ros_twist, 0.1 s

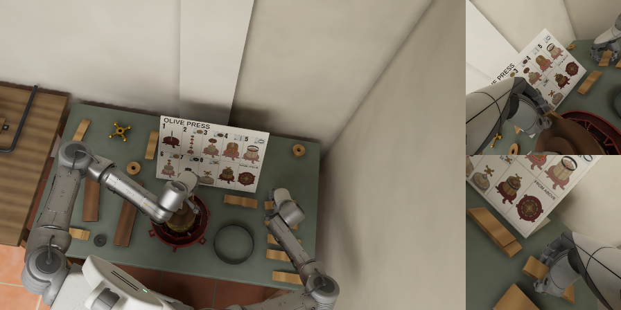R 690 -343 18, 0 0 -100, 91 40 0, 33, tips 14 25 135, 25 74 136, 7 75 136, -11 43 71. L 551 -17 198, -1 2 -100, -100 10 1, 8, tips 16 -37 135, 26 -61 136, 8 -62 136, -11 -46 60. Base. Camera -9 -191 1769, 44 4 -90, 32 -94 11

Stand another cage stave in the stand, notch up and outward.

right_twist: {linear: {x: 0.000, y: 0.000, z: 0.000}, angular: {x: 0.00, y: 0.00, z: 0.00}}
right_gripper: {position: 0.017}
right_thumb: {thumb_x: 0.000, thumb_y: 0.000, thumb_z: 0.000}
right_index: {index_x: 0.001, index_y: -0.018, index_z: -0.003}
right_middle: {middle_x: 0.002, middle_y: 0.017, middle_z: -0.003}
right_ring: {ring_x: 0.000, ring_y: 0.000, ring_z: 0.000}
left_twist: {linear: {x: 0.000, y: 0.000, z: 0.000}, angular: {x: 0.00, y: 0.00, z: 0.00}}
left_gripper: {position: 0.009}
left_thumb: {thumb_x: -0.004, thumb_y: 0.012, thumb_z: -0.007}
left_index: {index_x: 0.002, index_y: -0.014, index_z: 0.002}
left_middle: {middle_x: 0.001, middle_y: -0.009, middle_z: 0.003}
left_ring: {ring_x: 0.000, ring_y: 0.000, ring_z: 0.000}
cmd_vel: {linear: {x: 0.000, y: 0.000}, angular: {z: 0.00}}
